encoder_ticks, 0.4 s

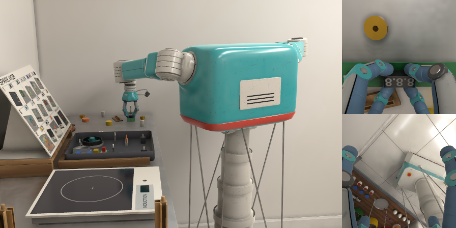R joints 72 77 -68 121 -87 84 81, 392 -302 927, -1 1 -100, -93 37 1, 126, tips 0 -73 123, 72 0 123, 0 72 123, -72 0 123. L joints 78 29 -72 47 -96 82 -125, 608 203 834, 0 0 -100, -92 -38 0, 23, tips 0 19 123, 19 0 122, 0 -18 122, -18 0 122. Torso joints 416. Base. Camera -1135 918 1296, 85 -46 -24, -48 -88 0
2864,2922,1271,3426,1054,3001,2973,126,0,-73,123,72,0,123,0,72,123,-72,0,123,2932,2377,1226,2578,959,2979,622,23,0,19,123,19,0,122,0,-18,122,-18,0,122,416,0,0,2048

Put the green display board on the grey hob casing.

2864,2921,1271,3426,1054,3001,2973,126,0,-73,123,72,0,123,0,72,123,-72,0,123,2981,2416,1240,2625,983,3038,632,8,0,6,117,0,0,113,0,0,113,0,0,113,416,0,0,2048
